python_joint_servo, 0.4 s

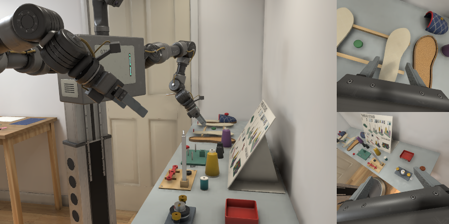R joints 88 64 -73 96 -65 30 -116, 556 -324 345, 22 71 -67, 94 -34 -5, 110. L joints 22 101 -121 123 49 -31 -86, 173 627 72, 52 32 -80, 52 -85 0, 72. Torso joints 812. Base. Camera 1089 -825 464, -62 76 -18, 78 63 -3
right.servo_j([1.542, 1.125, -1.274, 1.682, -1.138, 0.522, -2.018])
right.gripper.move(0.110)
left.servo_j([0.385, 1.769, -2.104, 2.142, 0.859, -0.538, -1.507])
left.gripper.move(0.072)
torso.move(0.812)
base.move(0.000, 0.000, 0.000)

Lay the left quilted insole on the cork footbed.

right.servo_j([1.542, 1.124, -1.274, 1.682, -1.138, 0.521, -2.018])
left.servo_j([0.389, 1.711, -2.093, 2.071, 0.839, -0.544, -1.471])
